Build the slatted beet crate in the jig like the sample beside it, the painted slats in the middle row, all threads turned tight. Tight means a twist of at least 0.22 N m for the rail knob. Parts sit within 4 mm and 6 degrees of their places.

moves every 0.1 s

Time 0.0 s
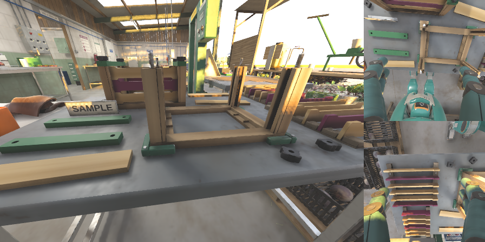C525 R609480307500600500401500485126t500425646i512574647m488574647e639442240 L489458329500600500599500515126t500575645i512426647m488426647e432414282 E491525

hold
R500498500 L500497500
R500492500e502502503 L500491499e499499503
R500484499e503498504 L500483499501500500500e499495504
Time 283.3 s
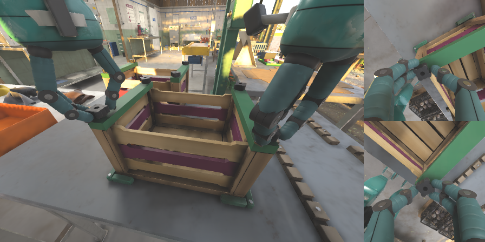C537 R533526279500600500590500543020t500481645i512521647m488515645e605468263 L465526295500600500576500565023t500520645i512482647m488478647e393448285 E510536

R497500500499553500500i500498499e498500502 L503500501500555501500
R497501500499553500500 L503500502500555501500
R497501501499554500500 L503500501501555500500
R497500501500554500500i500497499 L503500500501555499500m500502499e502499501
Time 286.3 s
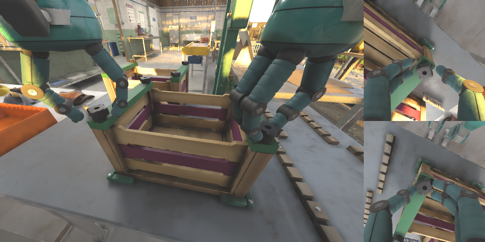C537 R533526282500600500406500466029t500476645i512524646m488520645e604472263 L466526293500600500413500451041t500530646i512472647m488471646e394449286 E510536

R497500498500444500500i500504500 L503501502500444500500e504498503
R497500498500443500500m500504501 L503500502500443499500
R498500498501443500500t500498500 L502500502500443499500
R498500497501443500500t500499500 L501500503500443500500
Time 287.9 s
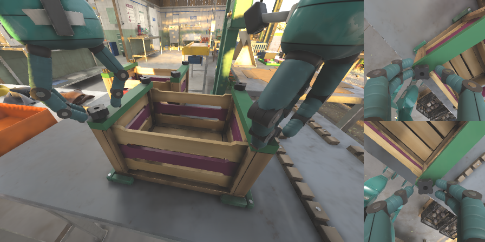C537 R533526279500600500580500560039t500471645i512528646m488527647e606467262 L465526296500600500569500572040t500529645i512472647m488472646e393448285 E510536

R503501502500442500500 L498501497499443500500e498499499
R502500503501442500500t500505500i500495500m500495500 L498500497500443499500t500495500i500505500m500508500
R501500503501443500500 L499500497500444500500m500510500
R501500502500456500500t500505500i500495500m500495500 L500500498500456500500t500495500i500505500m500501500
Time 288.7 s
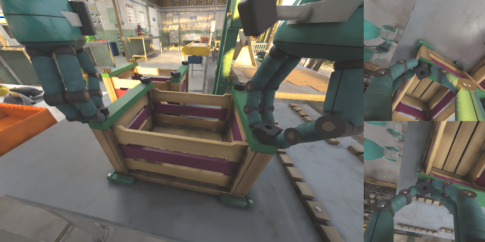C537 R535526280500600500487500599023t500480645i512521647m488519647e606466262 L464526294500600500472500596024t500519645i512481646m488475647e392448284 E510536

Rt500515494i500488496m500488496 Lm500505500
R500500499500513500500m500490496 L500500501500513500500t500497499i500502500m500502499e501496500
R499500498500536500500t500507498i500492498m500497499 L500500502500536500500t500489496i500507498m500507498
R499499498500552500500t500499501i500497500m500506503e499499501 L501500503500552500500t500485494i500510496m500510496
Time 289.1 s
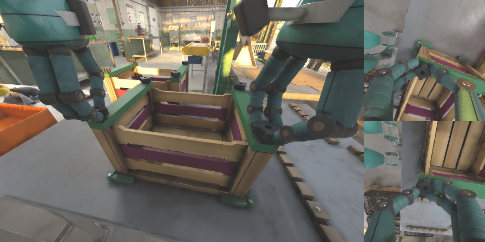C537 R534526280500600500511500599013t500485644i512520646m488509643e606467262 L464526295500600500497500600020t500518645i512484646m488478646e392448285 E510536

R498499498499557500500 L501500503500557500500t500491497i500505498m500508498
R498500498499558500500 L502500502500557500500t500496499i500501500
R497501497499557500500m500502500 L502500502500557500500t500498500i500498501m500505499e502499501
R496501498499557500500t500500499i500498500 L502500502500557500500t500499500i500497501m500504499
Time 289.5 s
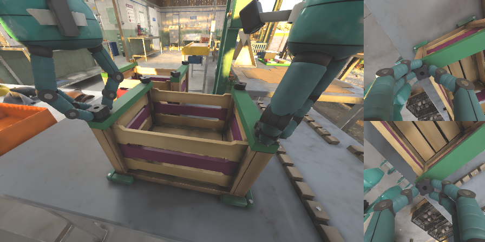C537 R534526279500600500583500556018t500483645i512520647m488515646e606467263 L465526296500600499573500568015t500515644i512488644m488479646e393448285 E510536

R496500499499557500500t500499500m500501500 L503500502501557500500t500499500
R497501500499557500500i500498499 L503500501501557500500t500500501i500498501m500503499
R497501501500558499500 L503500501501557500500t500501500i500498501e503499502
R497500501499558499500m500501500 L503500500501558501500m500502500
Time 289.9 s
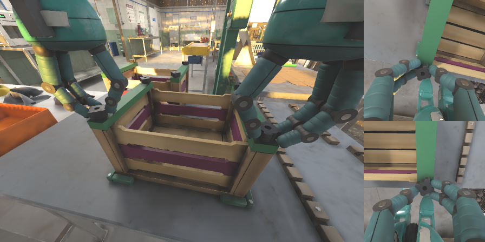C537 R532526279500600500596500474019t500482645i512520647m488516646e604469263 L466527296500600500599500489017t500516645i512485645m488479646e394449286 E510536

R497500502499557500500i500499500e497500502 L503500499500558501500i500498501
R497500502500557500500 L502500499500557500500m500501500
R498500503500557500500t500501500 L502500499500557500500
R499500503499558500500i500498499 L501500498500557500500e501499501
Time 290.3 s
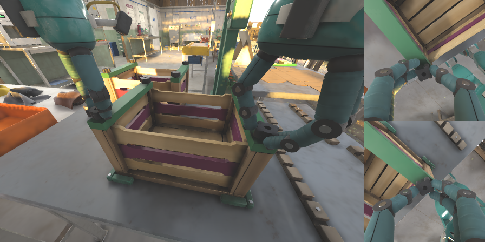C537 R531526280500600500543500410020t500482645i512520647m488517646e603470264 L467527295500600500556500417019t500518645i512483646m488479646e395450287 E510536

R500500503499558500500 L501500497500557500500
R500500503500557500500 L500500497500557500500
R501500504500557500500i500499500 L499500497500558500500t500498500e498499498
R502500503500557500500 L498500498500558500500i500501500
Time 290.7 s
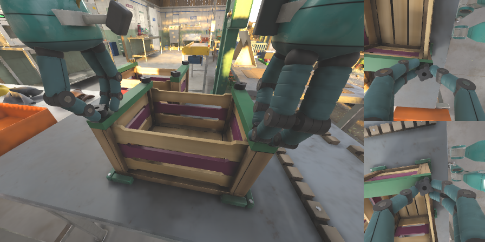C537 R531526281500600500469500405019t500481645i512519646m488517646e603471264 L467526293500600500484500401020t500518645i512483646m488479646e395449287 E510536

R502500503500558500500 L498500498500557500500
R503501502499558500500e502501500 L497501499500557500500e497500499
R503500501499557500500 L496501500500557500500t500498499i500499500
R503500501499544500500 L497500500500544500500m500499500
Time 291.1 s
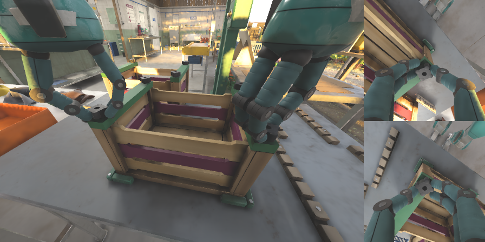C537 R533526282500600500404500472019t500482645i512520647m488517646e604471264 L466526292500600500410500457020t500518645i512484646m488479646e394449286 E510536

R501500501500522500500t500500499i500499500 L498500501501522500500
Rt500500499 Lt500499500m500501500
Rt500500501 Lt500498500
Rt500503500i500498500m500499500 Lt500497499i500501499
Rt500502500i500499500 Lt500498499i500500499
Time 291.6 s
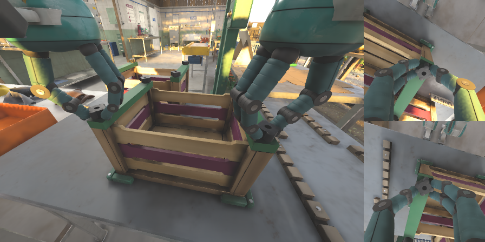C537 R533526282500600500400500491019t500481645i512519647m488516646e604472263 L466526292500600500403501476019t500518645i512484646m488479646e393449286 E510536

Rt500500499i500501500m500501500 Lt500503500i500495500m500497500
Rt500498499i500502500m500502500 Lt500509500i500490501m500494500
R500500500t500496500i500503500m500504500 Lt500510500i500490501m500493500
R499500500500487500500t500495500i500504500m500505500 L501500501499486500500t500509500
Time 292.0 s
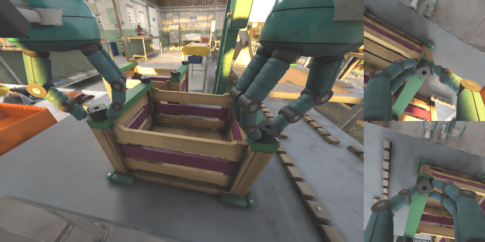C537 R533526282500600500401500488024t500479645i512522647m488519646e604472263 L466526293501600500404501473035t500527645i512475646m488474647e393449285 E510536

R498500500500465500500t500492500i500507499m500509500 L502500500499464500500t500504500i500496500e504498502
R497500499500450500500 L502500501500449500500
R497500498501445500500i500504500 L503500502500444500500
R497500498501444500500m500503500 L503500502500443500500
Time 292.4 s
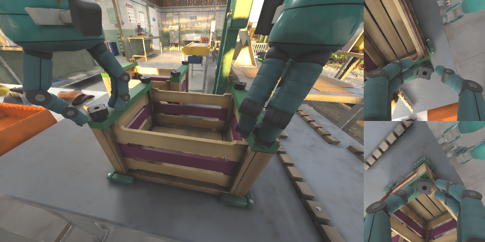C537 R532526282500600500435500424038t500472645i512528646m488527646e604471264 L467526293500600500448500414040t500529645i512472646m488472647e394449286 E510536

R498500498500444500500 L502500502500443500500e503498501
R499500497500444500500 L501500503500443499500
R499500497501444500500t500499501 L501500503500443499500
R499501496500444500500 L499501503500443500500e501500501
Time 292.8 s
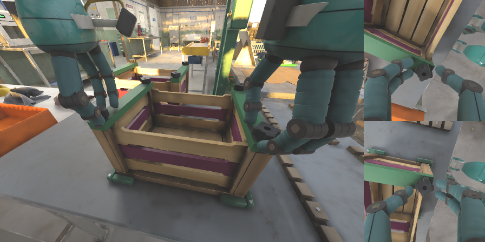C537 R531526280500600500513500401040t500471645i512528647m488528646e603471264 L467527294500600500531500405040t500529645i512472646m488472647e395450287 E510536

R500500497500444500500 L499500504500444500500
R501500497501444500500 L499500503500443500500
R502500497501444501500 L498499502500443500500e499498499
R502500497500444500500 L497500502500443500500
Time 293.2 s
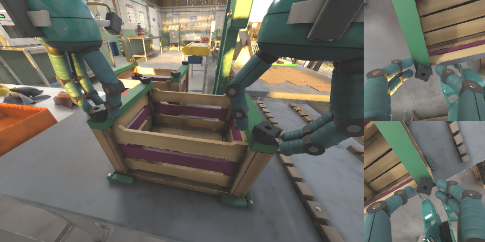C537 R532526279500600500583500444040t500471646i512528647m488528646e604470264 L467526296500600500592500461040t500529645i512472646m488472647e395449287 E510536

R503500498500444500500e502494499 L497500502500443499500
R503500499501444500500 L497500501500443499500
R503500499501444500500 L497500500500444500500e498497498
R503500500500444500500 L497500499500444500500
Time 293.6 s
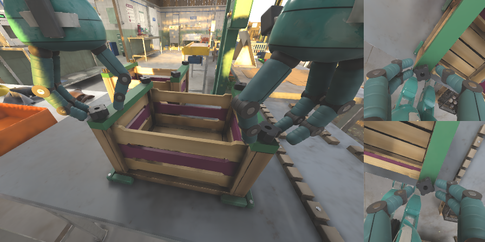C537 R533526278500600500597500525040t500471646i512528647m488528646e605468263 L465527296500600500590500544040t500529645i512472646m488472647e394449286 E510536

R503499501500444500500 L497500498500443500500
R503500502500444500500 L497501498500443500500e497498498
R503500502501444500500 L497500498500443500500
R503500502501444500500t500506500i500495500m500492501 L499499497500443500500t500495500i500505500m500505500
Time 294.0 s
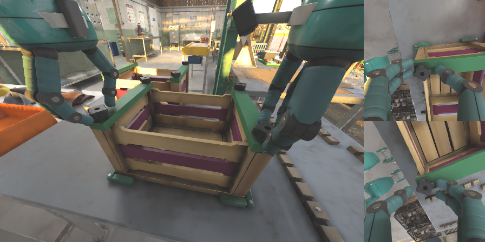C537 R534526279500600500545500589040t500471646i512528647m488528646e606467262 L464527295500600500525500597040t500529645i512472646m488472647e393448285 E510536

R502500502500444500500m500491501 L500500496500443499500
R501500503500457500500t500506500i500495500m500495500 L500500498500456499500t500495500m500505500e499498499
R500500502500479500500t500506500i500500499m500496500 L499500499500479500500t500495500i500505500m500505500
Rt500508497i500493498m500493498 Lt500495500i500505500m500505500
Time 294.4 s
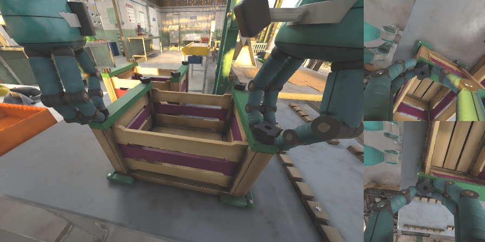C537 R535526280500600500497500600026t500479646i512524646m488520647e606467262 L464526294500600500475500597027t500522645i512478646m488478647e392448284 E510536

Rt500517493i500486496m500486495 L500500500500499500500t500499500i500501500m500501500
Rt500500501i500498501m500499500 Lt500495498i500504499m500505498
Rt500501500i500499500m500500501 Lt500488495i500508497m500510496
R499500499500513500500t500506498i500494498m500499500 L500500501500513500500t500483493i500512495m500514495
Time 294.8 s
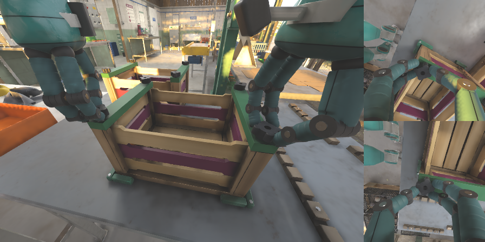C537 R535526280500600500499500600018t500483645i512522646m488515646e606466262 L464527294500600500476500597017t500516643i512485645m488480646e392448284 E510536

R499501498500535500500t500508497e500499500 L500500503500536500500t500490496i500507497m500511496
R498500497500550500500t500501500i500498499m500501500 L501499503500552500500t500496499i500500501m500509498
R498500498500555500500t500499501i500499500m500504501 L502499503500556501500t500499500i500496502m500508498
R497500498499556500500t500499501i500499500 L502500503500557501500t500497500i500498502e504499503
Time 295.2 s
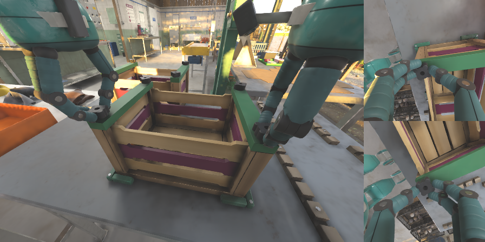C537 R534526279500600500567500575018t500483645i512522646m488515645e606467262 L464527295500600500549500587016t500516644i512486644m488480646e393449285 E510536

R497500498499556500500i500499500 L502500503500557500500t500500501i500497501m500506499
R497501499500556500500t500501500i500497500m500499501 L502500502500557500500t500499500i500499501m500507499
R497501500500556500500m500499500 L502500502500557500500m500507499e503500502
R497501500499556500500e498500502 L503500502500557500500m500506499
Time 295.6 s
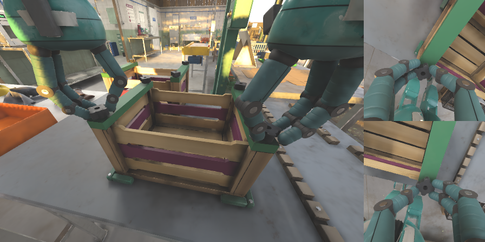C537 R533526279500600500600500500018t500483645i512522647m488515646e605468263 L466526296500600499598500520017t500517645i512485646m488481647e394448286 E510536

R497500501499556500500t500502499 L503500501501557500500
R497500502499556500500 L503500500501557500500t500499500m500505499
R497501502500556500500t500501500i500499500 L503500500500557500500i500499500m500504499e503500502
R498500503500556500500 L503500499500557500500t500499500m500503499
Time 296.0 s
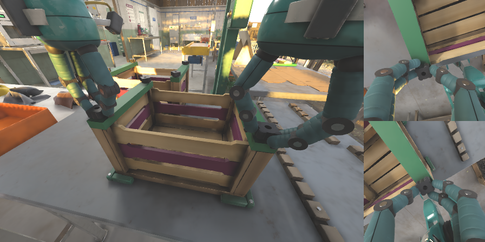C537 R531526280500600500566500425018t500483645i512522647m488514646e604469264 L467526295500600499579500439018t500518645i512484646m488481647e395449287 E510536

R499500503499556500500 L503501499501557500500t500499500i500498500m500502499
R499501503499556500500m500501501 L502501498500557500500i500498501e502500501
R500501503500556500500 L501500498500557500500t500499500
R501500503500556500500t500501500 L500500497500557500500t500499500m500501500
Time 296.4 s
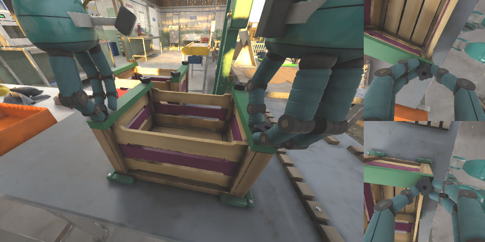C537 R531526281500600500488500401019t500482645i512521647m488515647e603470264 L467527294500600500505500400019t500518645i512482646m488482646e395449287 E510536

R501500503499556500500i500500499 L499500497500557500500t500499500
R502501503499556500500 L499500498500557500500e499498499
R503501502500557500500t500501500 L498501498500557500500
R503500501500557500500e502500498 L497500498500557500500
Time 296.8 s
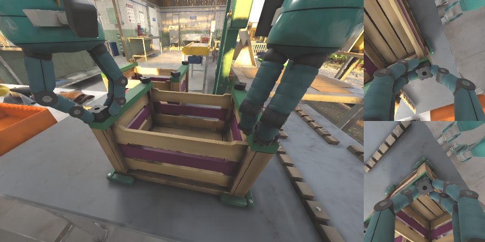C537 R532526282500600500418500443020t500482646i512522646m488516647e603472264 L466527293500600500428500431020t500519646i512482647m488482647e394449286 E510536

R503500501499556500500 L497500499500557500500
R503500500499543500500i500500501 L497501500500545500500
R502501500500521500500 L498501500501522500500t500499499
hold
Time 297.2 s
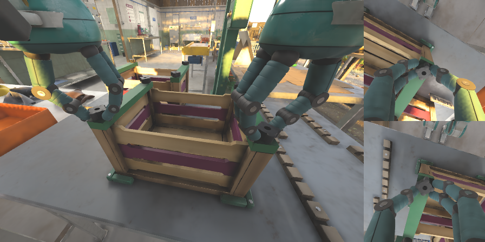C537 R533526282500600500401500490020t500482646i512522647m488516647e604472263 L466527292501600500403501475020t500519645i512482647m488481647e393450285 E510536

L500500501m500501500
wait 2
Lt500500501m500500499
R500499500t500498500i500502500m500502500 Lt500502500i500498500m500498500
Rt500497500i500503500m500503500 L500499500t500503500i500497500m500497500
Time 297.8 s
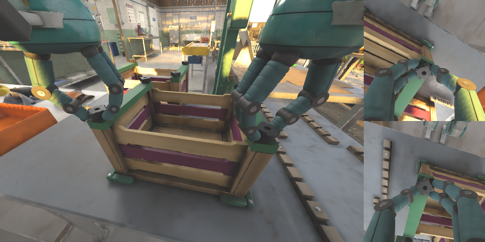C537 R533526282500600500401500489020t500482646i512523647m488516647e604472263 L466527292500600500403501475021t500520646i512482647m488481646e393450285 E510536

R499500500500487500500t500495500i500505500m500505500 L501499500500487500500t500504500i500495500m500496500
R498500499500465500500t500490500i500508500m500510500 L502500500499465500500t500508500i500492500m500492500e504497502
R497500499500449500500i500506500m500510500 L503500501499450500500i500493500
R497500499501444500500i500501500 L503500502500446500500i500495500
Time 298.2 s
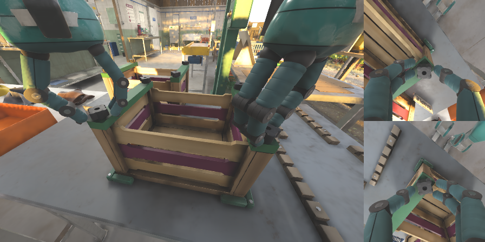C537 R532526282500600500415500447037t500473646i512530647m488525647e604472264 L466526293500600500424500435036t500527646i512475647m488474647e394449286 E510536

R497500499501444500500 L503500502500445500500
R497500498500443500500 L502500502500444500500e502498501
R498500497500443500500 L501500503500444499500
R499500496501444500500 L501500503500445499500
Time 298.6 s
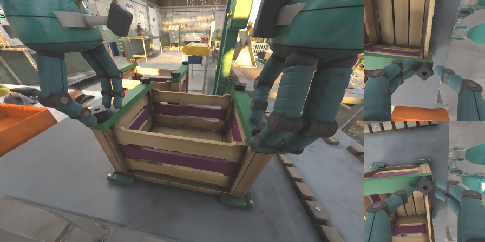C537 R531526281500600500485500401040t500471646i512529647m488528647e603471264 L467527294500600500497500400039t500529646i512472647m488472647e395449286 E510536

R500501496500444500500 L500501503500445500500
R501499497500443500500 L499500503500445500500e501498501
R501499497501443500500e503494500 L499500503500444500500
R501500497501443501500 L498500503500444500500
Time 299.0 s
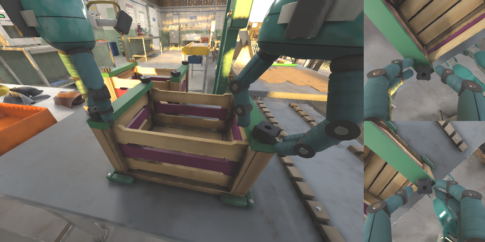C537 R531526279500600500564500423040t500471646i512529647m488528647e604469264 L467526295500600500572500431039t500529646i512472647m488472647e395449287 E510536

R502499498500443500500 L498499502500445500500
R503501498500443500500 L497501501500445500500
R503500499501444500500 L497500501500444500500e497497498
R504500499501444500500 L497500500500444499500
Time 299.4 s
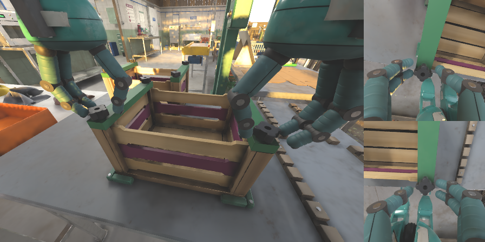C537 R532526279500600500600500498040t500471646i512529647m488528647e605468263 L466527296500600500600500507039t500529646i512472647m488472647e394449286 E510536

R504500500500443500500 L497500499500445500500
R503500501500443500500 L497500499500445500500
R503500502500443500500e502495499 L497500499500444500500e498497497
R502500502501443500500 L497500498500444500500
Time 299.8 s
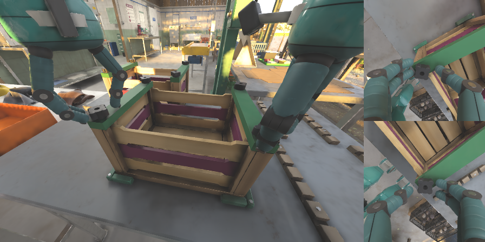C537 R534526279500600500567500575040t500471646i512529647m488528647e606467262 L465527295500600500561500579039t500529646i512472647m488472647e393448285 E510536

R502500503501443500500t500506500i500494500m500495500 L498500497500445500500t500495500i500505500m500505500
R502501503500443500500 L499500497500445499500
R501500503500456500500t500506500i500494500m500495500 L499500498500457500500t500495500i500505500m500505500e499497499
R500500501500479500500t500506500i500499500m500495500 L500500499500479500500t500495500i500505500m500499500
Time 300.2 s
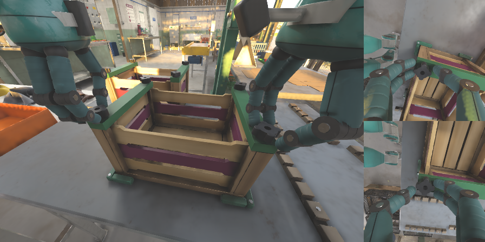C537 R535526280500600500495500600030t500476646i512524647m488524647e606466262 L464527294500600500490500599031t500524646i512477647m488475647e392448284 E510536

R500500500m500495500 Lt500499500i500501500m500501500
Rt500507498i500493498m500495499 Lt500492497i500506498m500508498
Rt500514495i500486496m500490497 Lt500482493i500513495m500516495
Rt500514494i500485496m500490496 Lt500499500i500502500m500503500
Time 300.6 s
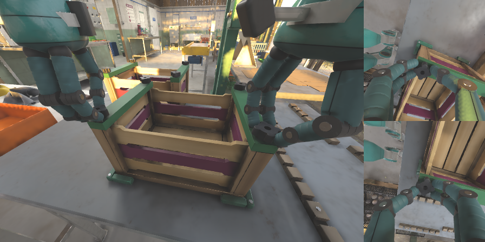C537 R535526280500600500490500599019t500483645i512521647m488517646e606466262 L464527294500600500485500599018t500517644i512484645m488479646e392448284 E510536

R500500499500513500500t500505498i500492498m500498499 L500500501500512500500t500499500i500500501m500503499
R499499498500536500500t500500499i500495499m500504501 L500500502500535500500t500496499i500500501m500506499
R499499498500551500500t500499500i500496499m500506502 L501500503500550500500t500495498i500501499m500505498
R498500497500556500500e499499501 L502500503500555501500t500495499i500502500m500506499e503500502
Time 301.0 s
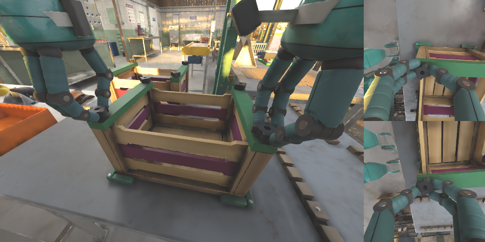C537 R534526279500600500535500594019t500483644i512521647m488516645e606467262 L464526295500600500529500596017t500517644i512485645m488479646e392448285 E510536

R497500497499557500500 L502500503500556501500t500497500
R497500498499557500500 L502500502500556500500
R496500499499557500500t500502500 L502501502500555500500e503500502
R496500499500557500500t500503499i500495499m500499500 L502501502501555500500i500501500
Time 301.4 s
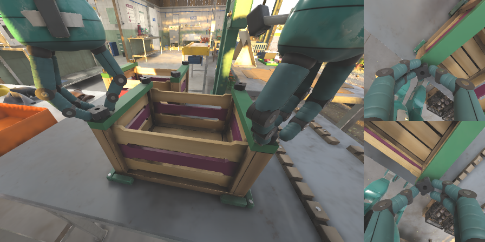C537 R533526279500600500594500535020t500482645i512521647m488517645e605468263 L465527296500600499590500543016t500516645i512486645m488479647e394448286 E510536

R497500500500557500500 L503500501501556500500
R497500501499557500500t500501500m500500501 L503500501500556500500t500499500i500499500m500505499
R497500502499557500500i500496499 L503500500500556500500m500504499e503499502
R497500502500557500500m500501500 L503500500500556500500t500499500
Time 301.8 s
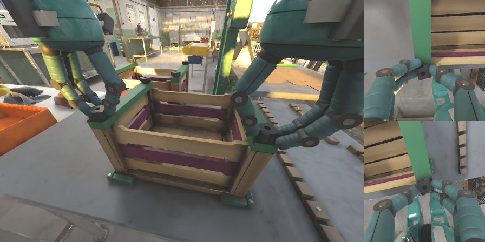C537 R532526279500600500588500452020t500482645i512521647m488517646e604469264 L467526295500600499592500461017t500517645i512486645m488480646e395449287 E510536

R498500503500557500500e498500501 L503500499501556500500t500499500i500498501m500502500
R498500503499557500500 L502500498501555500500
R499500503499557500500 L502500498500556500500t500499500m500501500
R500500504499557500500 L501501498500556500500e500499500
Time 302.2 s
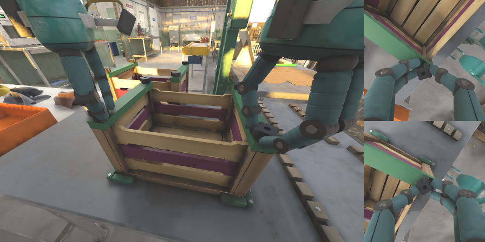C537 R531526280500600500521500402020t500482645i512520647m488518646e603470264 L467527294500600500533500405018t500517646i512484646m488481647e395450287 E510536

R501500504500557500500i500497499 L500501498500556500500
R501500503500557500500 L499500498500556500500t500499499i500499500
R502500503499557500500 L499500498500556500500
R503500503499557500500t500501499 L498501498500555500500e498499498
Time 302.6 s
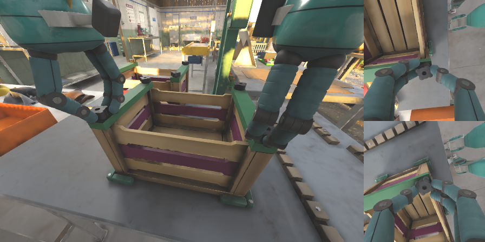C537 R532526282500600500440500420020t500482645i512520647m488518646e603472264 L467527293500600500451500413019t500519646i512484646m488481647e394450286 E510536

R503500502499557500500 L497501499500555500500
R504500501500557500500 L497500499500556500500t500499500
R503500500500544499500t500502500e502499500 L498500500500544500500
R501500500499521500500i500496499 L499500501500521500500
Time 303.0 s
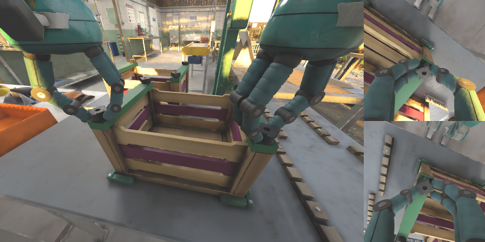C537 R533526282500600500401500486020t500482645i512521647m488518646e604473263 L466527292500600500404500471020t500519646i512483646m488481647e393450286 E510536

Rt500503500m500499500
R501500500500500500500t500502499i500497499m500500501
Rt500501499
R500500500i500498500m500501500 Lt500499500i500499500m500499500
Rt500500501i500499500m500500499 Lt500504500i500495500m500496500
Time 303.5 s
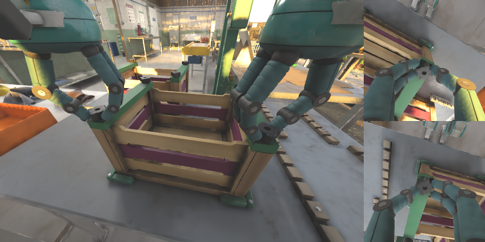C537 R533526282500600500401500490020t500482645i512521647m488518647e604472263 L466527292500600500403500475020t500519646i512483646m488481647e393450286 E510536

Rt500498500i500501500m500501499 Lt500508500i500491500m500493500
R500499500t500497501i500503500m500503500 L500499500t500509500i500490500m500492500
R499499500500487500500t500495500i500504500m500505500 L501499500500487500500t500507500e502496501
R498500500501464500500t500491500i500508499m500509500 L502500500500465500500
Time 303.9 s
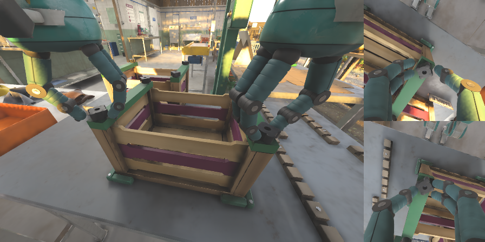C537 R533526282500600500402500482025t500479646i512523647m488520646e604472263 L466526293500600500405500468037t500528646i512474646m488473647e393449286 E510536

R497500499501449500500t500492500i500505500m500507501 L502501500500450500500
R497499499500444500500i500503500 L503499502500446500500
R497500498500443500500 L503500502500445500500e504498502
R498501497501443500500m500501500 L502500502500444500500
